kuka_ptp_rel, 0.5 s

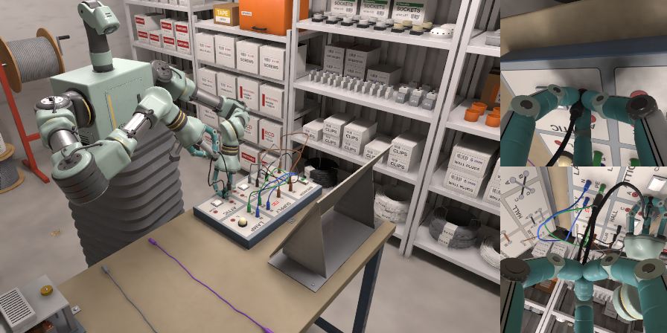R joints 87 35 -71 132 -134 90 107, 442 -9 307, 38 52 -77, -81 59 0, 0, tips 0 -9 134, 7 4 134, -6 4 134. L joints 44 44 -60 125 -145 102 133, 377 129 57, 2 -33 -95, -9 94 -33, 6, tips 0 6 143, 10 -7 146, -11 -8 146. Torso joints 450. Base. Camera 1012 -833 841, -41 76 -50, 88 47 -1

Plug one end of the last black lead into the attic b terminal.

L: GRIP(8.7)
